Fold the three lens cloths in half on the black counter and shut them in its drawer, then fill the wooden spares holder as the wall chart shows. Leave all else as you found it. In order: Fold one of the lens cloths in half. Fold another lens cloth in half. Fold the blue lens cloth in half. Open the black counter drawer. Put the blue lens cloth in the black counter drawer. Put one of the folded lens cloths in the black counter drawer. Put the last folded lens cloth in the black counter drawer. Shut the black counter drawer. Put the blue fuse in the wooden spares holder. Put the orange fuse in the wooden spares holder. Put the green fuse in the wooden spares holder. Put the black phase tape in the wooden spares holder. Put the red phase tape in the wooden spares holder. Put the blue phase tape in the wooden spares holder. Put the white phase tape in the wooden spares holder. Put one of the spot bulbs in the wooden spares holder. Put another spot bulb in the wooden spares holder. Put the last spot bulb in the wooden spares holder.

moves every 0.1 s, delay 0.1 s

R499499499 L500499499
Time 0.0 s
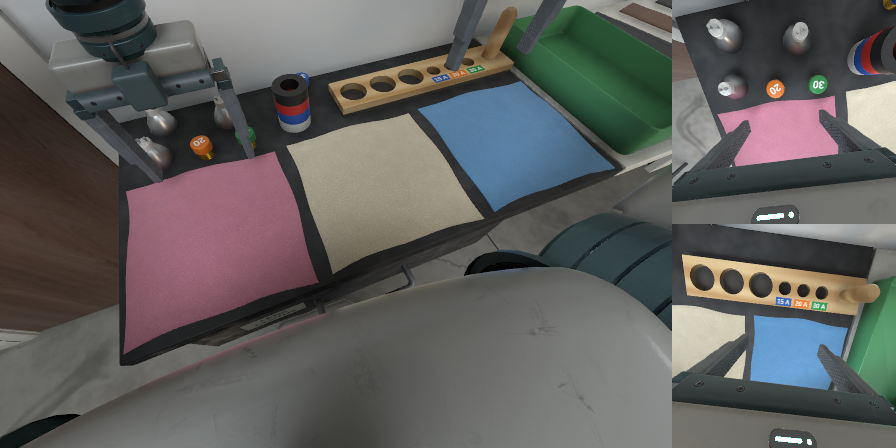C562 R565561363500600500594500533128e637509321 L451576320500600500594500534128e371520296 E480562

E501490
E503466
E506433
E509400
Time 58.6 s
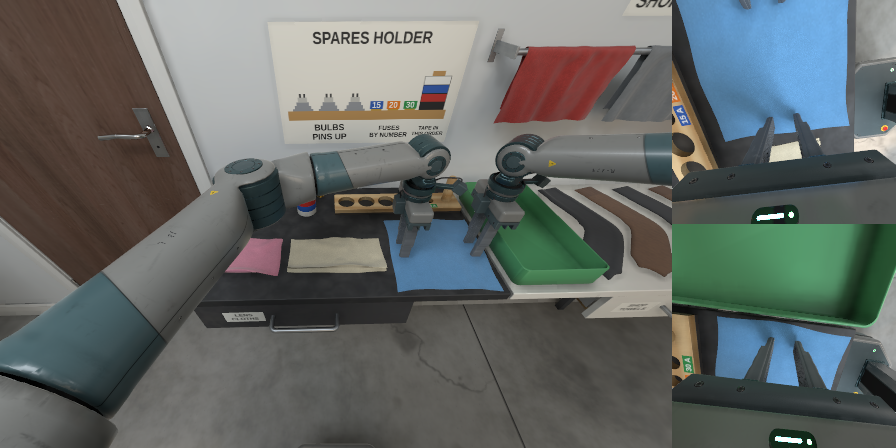C542 R592625368499600500501500400036e641531303 L546626368499600500500500400036e466560339 E500542

R500499499 L500499499
hold
hold
hold
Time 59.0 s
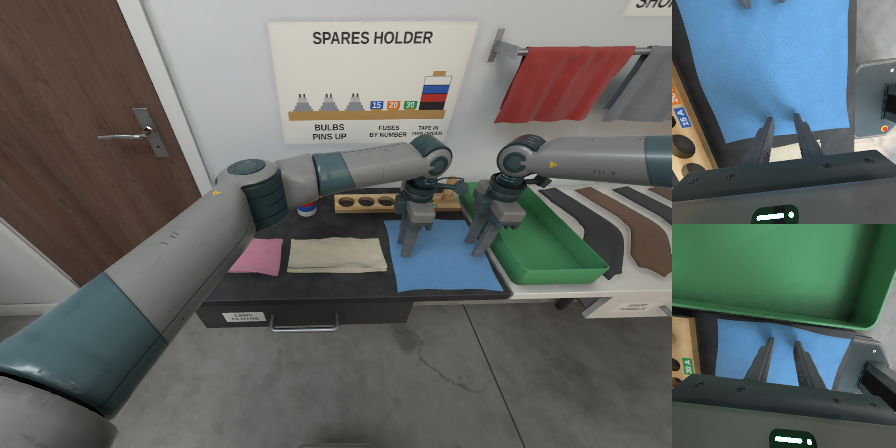C542 R593626369499600500501500400036e641532303 L547626368499600500500500400036e467560339 E500542

hold
hold
R497498499 L497499499
hold
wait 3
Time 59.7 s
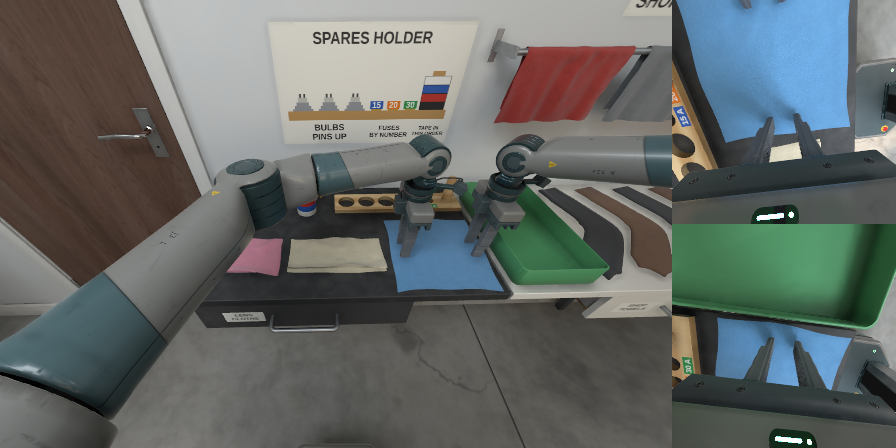C542 R593626368499600500501500400036e641532303 L546626369499600500500500400036e466560339 E500542

R499500499 L499500499
R499500500
R499501500500500499500 L499501499500500499500
R499502501 L499502499
R499503500 L499502499
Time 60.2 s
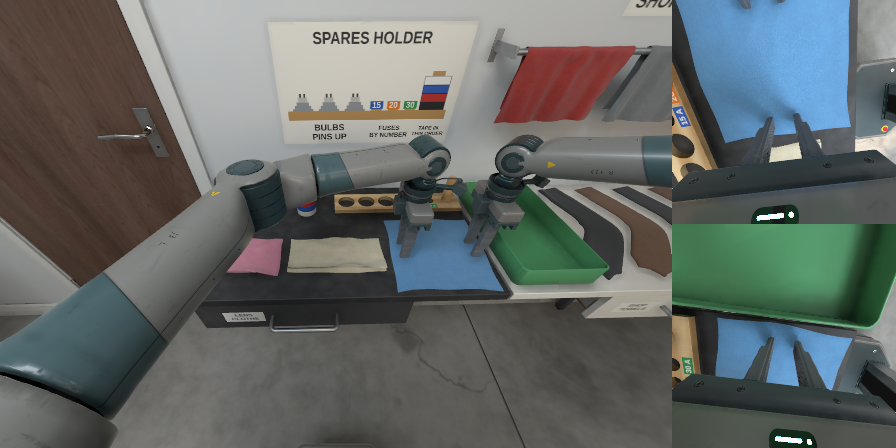C542 R593626369500600500501500400036e641532303 L546626369500600500500500400036e466560339 E500542

R499503500 L499502500
R499502500 L499502500
R499501500
hold
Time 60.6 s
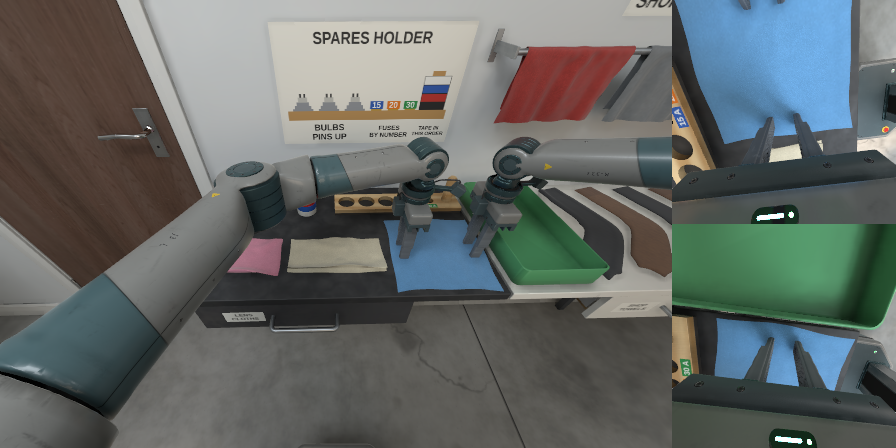C542 R592627369500600500501500400036e640532304 L546628369500600500500500400036e466561339 E500542

R499500499
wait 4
R499500499 L499500499
R499501499 L499501499
R499502499 L499502499
R499503499 L499502499
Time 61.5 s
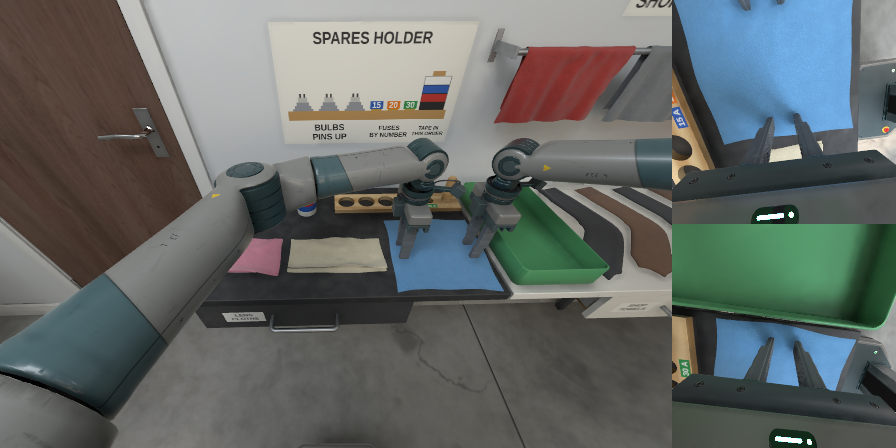C542 R592628369500600500501500400036e640533304 L546628369500600500500500400036e466561339 E500542

hold
hold
R499502499
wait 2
R499502499500501500495 L500502499500500500495
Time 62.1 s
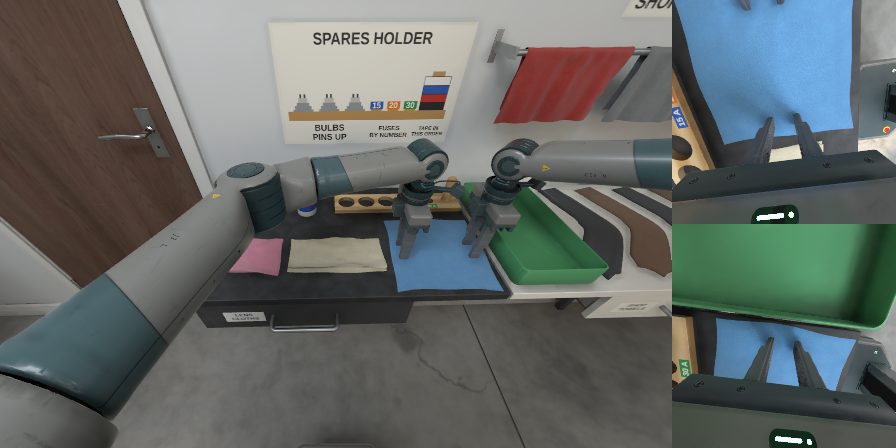C542 R593628370500600500501500400036e640533305 L546628369500600500500500400036e466561339 E500542

hold
R499502499500500500495 L499502499500500500495
hold
R499501499500500500495 L499502499500500499495
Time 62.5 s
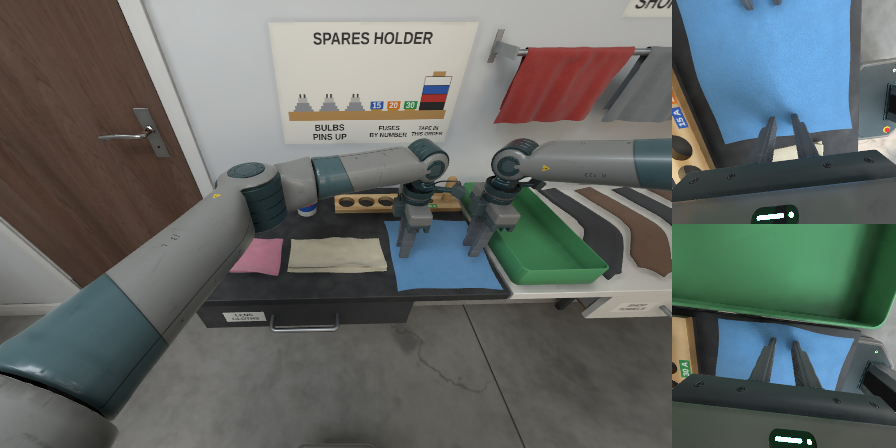C542 R593628370500600500500500400028e640533305 L546628369500600500500500400029e467561339 E500542

hold
R499502499500500500495 L499502499500500500495
L499502499500500500500
R500502499500500500495 L499502499500500500495
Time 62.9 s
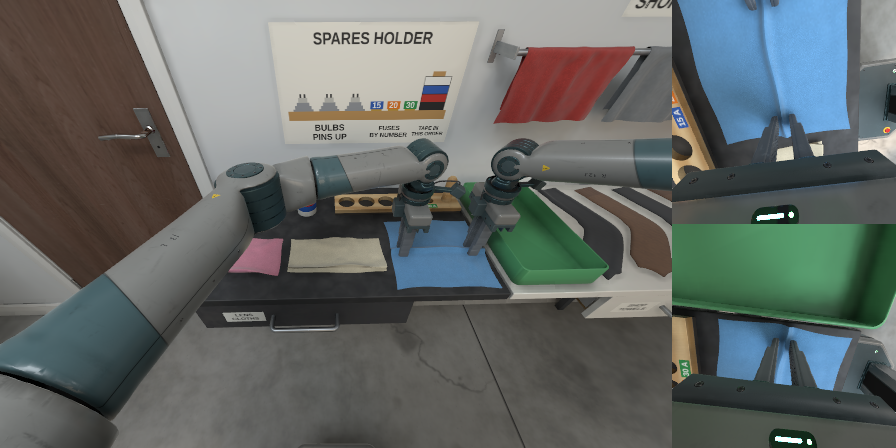C542 R592628370500600500500500400020e640533305 L546628369500600500500500400020e466561339 E500542

hold
R500502499500500500495 L499502499500500500495
hold
R500502499500500500497 L499502499500500500497
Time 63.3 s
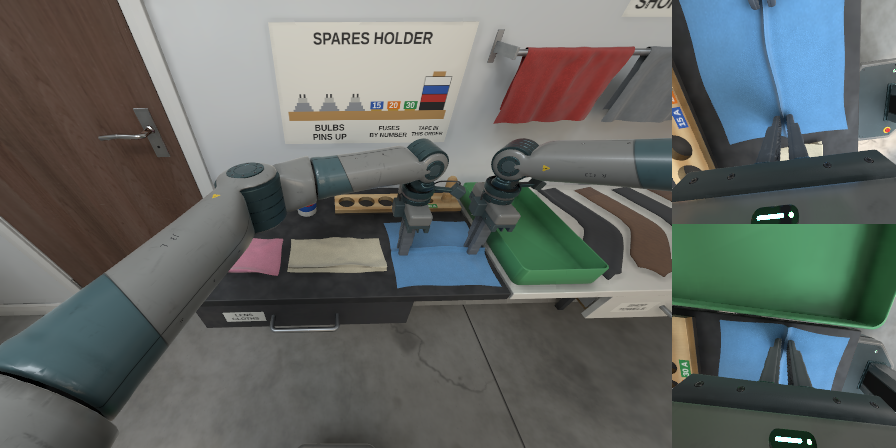C542 R593628370500600500500500400011e640533305 L546628369500600500500500400011e466561339 E500542

hold
R500502499500500500497 L499502499500500500497
hold
hold
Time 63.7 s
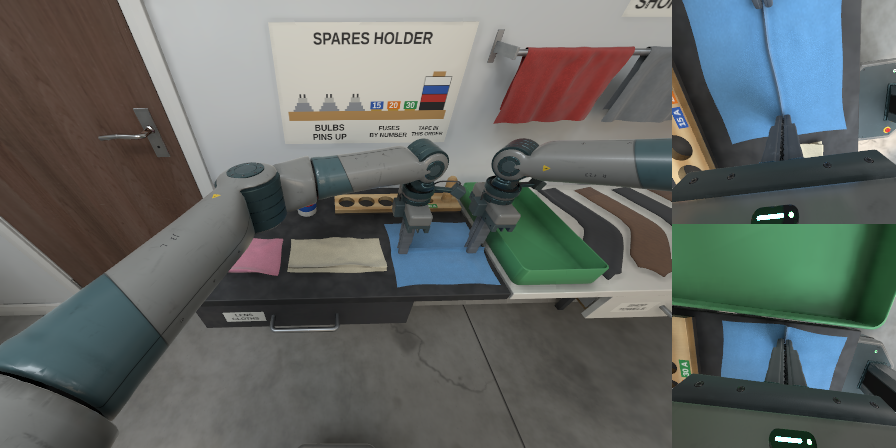C542 R593628370500600500500500400002e640533305 L546628369500600500500500400002e466561339 E500542

hold
R500502499500500500497 L499502499500500500497
hold
hold
R500502499500500499504 L499502499500500500504
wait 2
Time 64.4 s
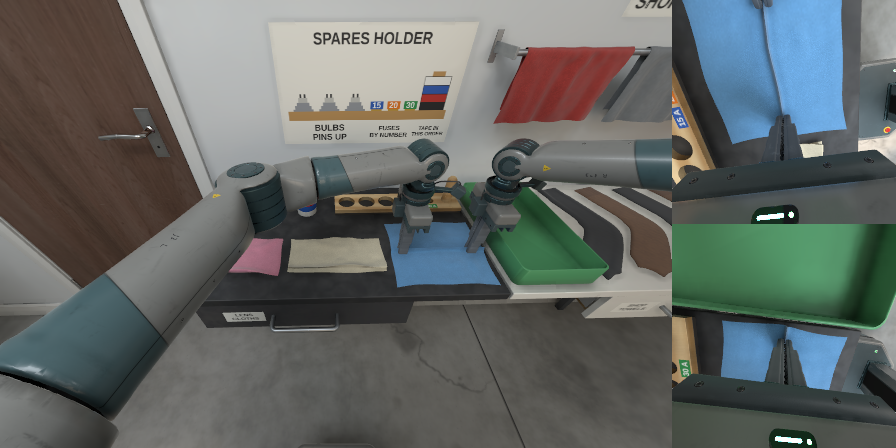C542 R593628370500600500500500400002e640533305 L546628369500600500500500400002e466561339 E500542

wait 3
R500499499 L499499499
R500495499 L499495499
R500487500 L499488499
R500479500 L499479499
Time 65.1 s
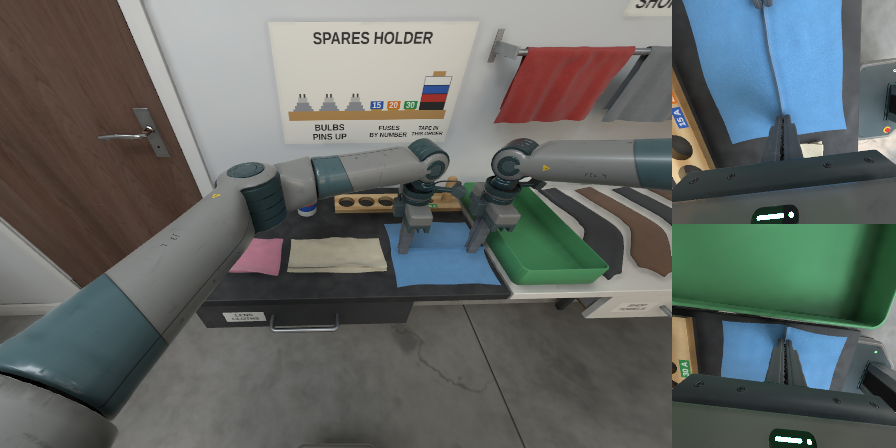C542 R593628369500600500500500400002e640533304 L546628369500600500500500400002e466561339 E500542

R499473500 L499473500
R499471500 L498472500
R499472501 L498472502
R500473502500499500500 L499473503499500500500
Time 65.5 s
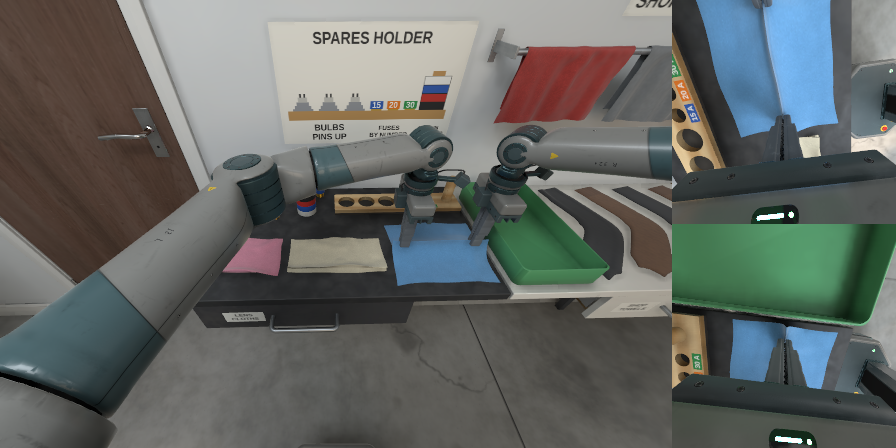C542 R592620370500600500500500400002e641530303 L546620369500600500500500400002e466557339 E500542

R499473504 L499474504
R499474506e495489502 L499474506
R499475509500500500500e492488505 L498475510
R499476513 L498477514
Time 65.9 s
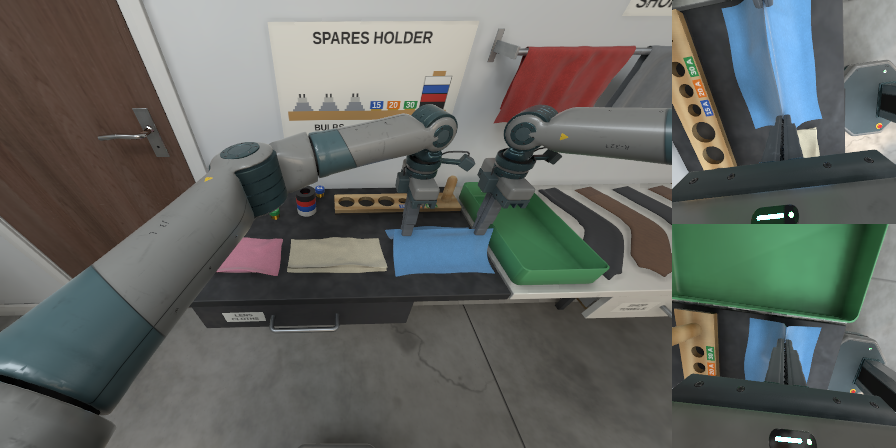C542 R592612371500600500501500400002e640527302 L546611371500600499500499400002e467552339 E500542

R499477517 L498478517
R499478521 L499479520
R500480522 L499480521501500500500
R499483521 L498482521
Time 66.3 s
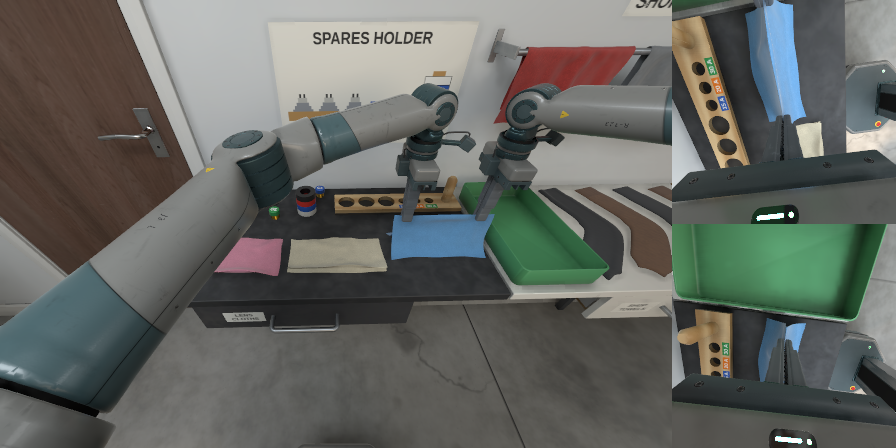C542 R593604377500600500501500400002e637523305 L546604376500600499500499400002e470547338 E500542

R499487517 L498486517
R499490512 L498491511
L499494506
hold
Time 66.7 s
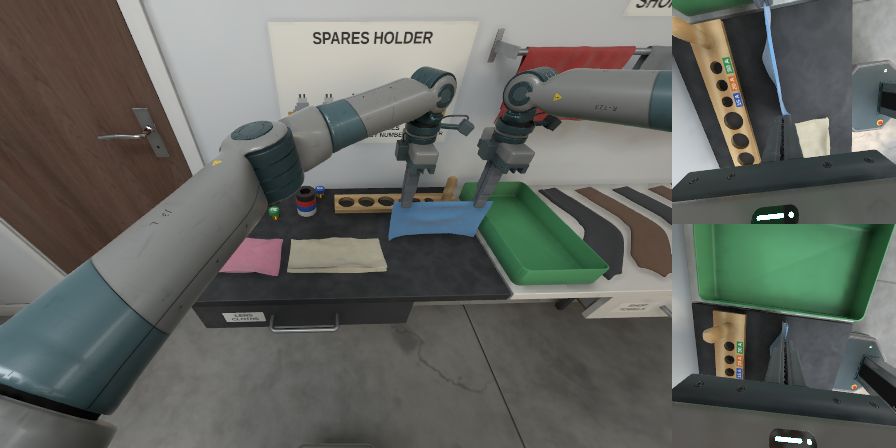C542 R592599383500600500501500400002e633522308 L546599383500600499500499400002e475544336 E500542

hold
hold
hold
hold
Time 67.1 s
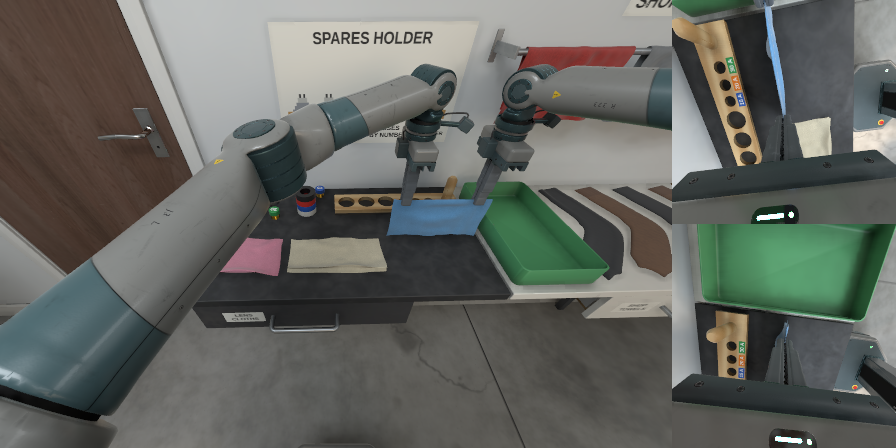C542 R593599384500600500501500400002e632522309 L546599384500600500500500400002e476543336 E500542

hold
hold
hold
hold
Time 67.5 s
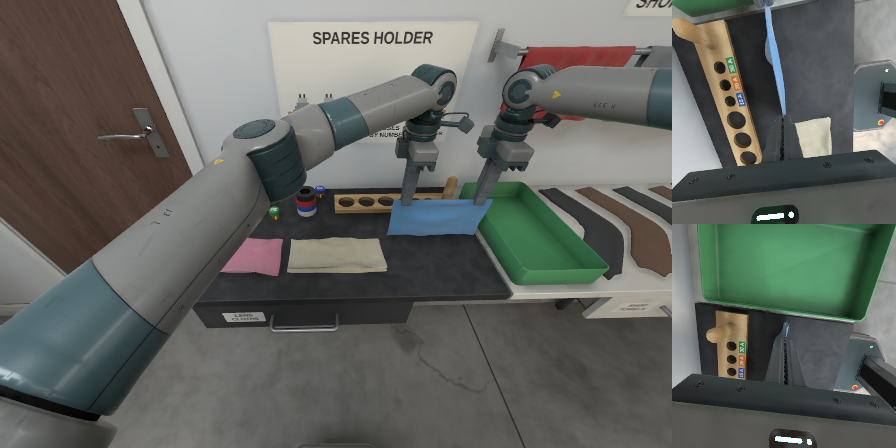C542 R593599384500600500501500400002e632522309 L546599384500600500500500400002e476543336 E500542

hold
hold
hold
hold
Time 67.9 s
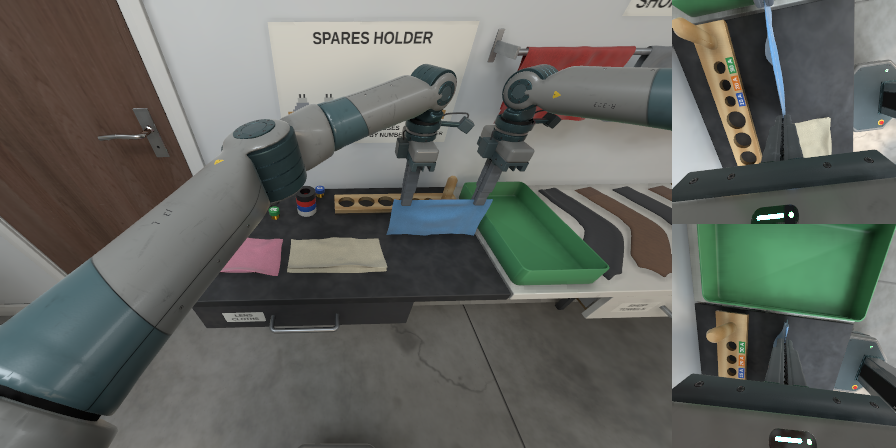C542 R593599384500600500501500400002e632522309 L546599384500600500500500400002e476543336 E500542

hold
R499500499 L498500498
R499501498501500500500 L498501497501500500500
R499503496502500500500 L499504496502500500500
R499505494503500500500 L499506494503500500500
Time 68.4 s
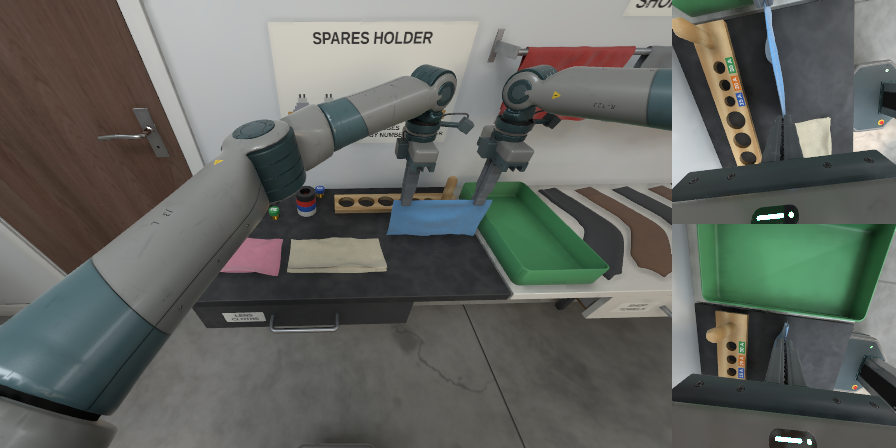C542 R592599384500600500501500400002e633522309 L546599383500600500500500400002e475543336 E500542

R500507493504500500500 L499508492504500500500e491504503
R499509491504500500500 L498510490505499500500
R499511489505500500500 L498512489506500500500
R499513488506500500500 L499513487506500500500
